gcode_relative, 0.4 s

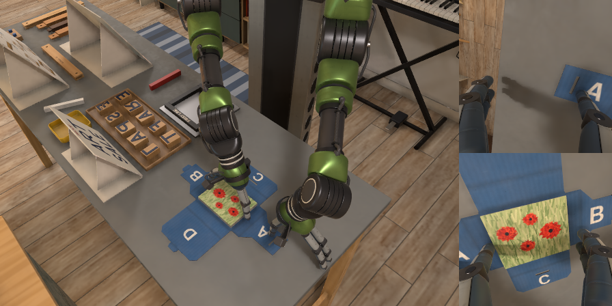R 480 123 32, -6 -16 -99, -38 -91 17, 126, tips 0 -75 145, 12 74 147, -12 73 147. L 529 341 28, 2 16 -99, -12 -98 -16, 126, tips 0 75 146, 12 -74 147, -12 -74 147. Base. Camera 970 445 845, -56 -37 -74, -51 86 -3

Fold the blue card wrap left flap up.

T1 G91 G1 X-35.0 Y20.5 Z1.8
T2 G91 G1 X-3.9 Y35.6 Z19.3 A3.1 B-0.2 C0.0 S126.1
